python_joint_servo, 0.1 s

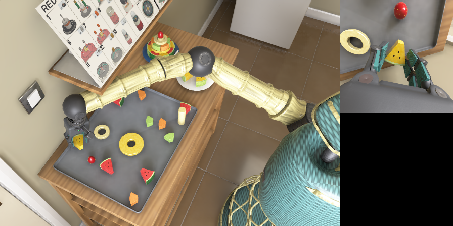R joints 117 7 64 56 -62 -78 89, 961 67 924, 19 5 -98, 69 70 17, 51. Torso joints 379. Camera 481 570 2036, 11 -53 -84, -97 -22 1
arm.servo_j([2.034, 0.115, 1.125, 0.974, -1.075, -1.363, 1.546])
arm.gripper.move(0.051)
torso.move(0.379)

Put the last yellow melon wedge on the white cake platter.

arm.servo_j([2.083, 0.199, 1.106, 1.156, -1.152, -1.182, 1.645])
arm.gripper.move(0.048)
